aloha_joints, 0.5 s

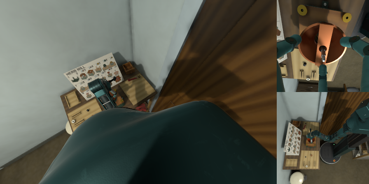R joints -2 12 121 -13 -97 -164, 462 -10 999, -2 1 -100, -94 34 3, 82, tips 0 -55 153, 40 23 152, -40 23 152. Torso joints 768. Base. Camera 83 -34 1642, 38 -25 -89, -55 -84 0
[-0.035, 0.215, 2.117, -0.231, -1.692, -2.864, 0.56, 0.000, -0.055, 0.153, 0.040, 0.023, 0.152, -0.040, 0.023, 0.152, 0.768, 0.000, 0.000, 0.000]

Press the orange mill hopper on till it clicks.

[-0.083, 0.230, 2.087, -0.410, -1.740, -2.663, 0.61, 0.000, -0.053, 0.153, 0.046, 0.027, 0.153, -0.047, 0.026, 0.152, 0.768, 0.000, 0.000, 0.000]
